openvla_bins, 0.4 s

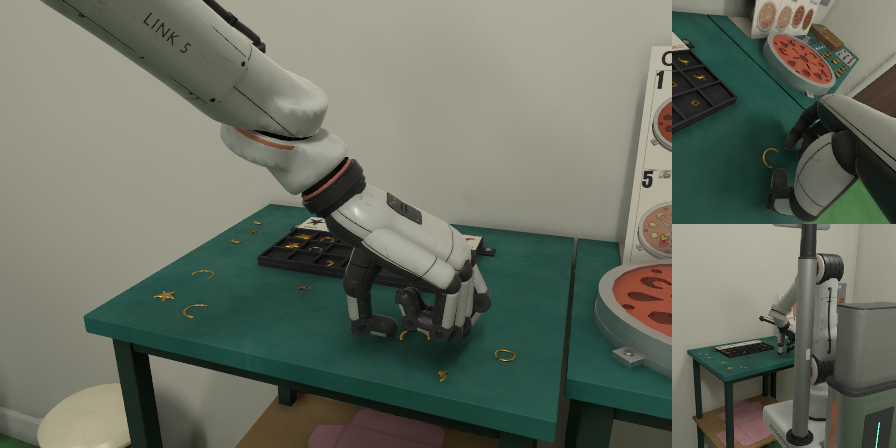R 87 128 639, 3 91 41, 100 1 -10, 19, tips 24 38 155, 24 95 157, 9 62 106, -14 57 94, -30 55 84. Base. Camera 1198, -2 -94 -34

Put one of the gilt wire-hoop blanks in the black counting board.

130 130 141 128 116 123 37 128 128 128 128 128 128 128 128 128 128 128 128 128 128 128 128 128 128
